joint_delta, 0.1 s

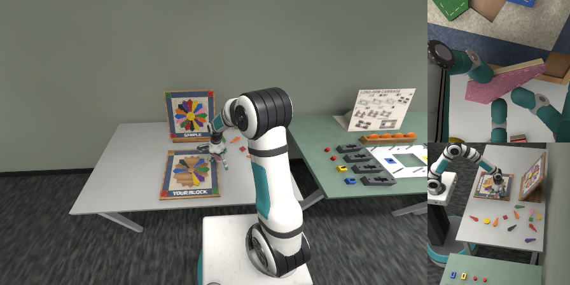R joints -16 32 109 -1 40 58, 542 140 60, -1 -1 -100, 76 -65 0, 29, tips 0 -23 133, 104 -34 136, 12 18 132, -13 19 133, -104 -34 136. Torso joints 654. Base. Camera 21 183 797, 66 -4 -75, -5 -100 0

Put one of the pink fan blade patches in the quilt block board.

R469495508486492352496t500502498i500500500m500499499r500497499l500500500 B500500500
